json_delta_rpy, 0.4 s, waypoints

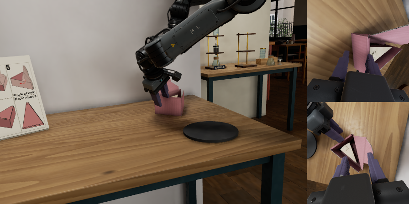R 660 -121 215, 16 41 -90, 88 -46 -5, 43. L 639 10 72, 5 -55 -84, -31 -81 51, 39. Base. Camera 255 907 306, 41 -88 -24, -91 -41 -6

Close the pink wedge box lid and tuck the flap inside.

{"right": {"position": {"x": -17.3, "y": 26.9, "z": -28.6}, "rotation": {"roll": -12.1, "pitch": 3.6, "yaw": 10.6}}, "left": {"position": {"x": -0.4, "y": 0.0, "z": -1.9}, "rotation": {"roll": 0.1, "pitch": 0.0, "yaw": 0.0}}, "base": {"forward": 0.0, "left": -0.1, "turn_left": 0.0}}
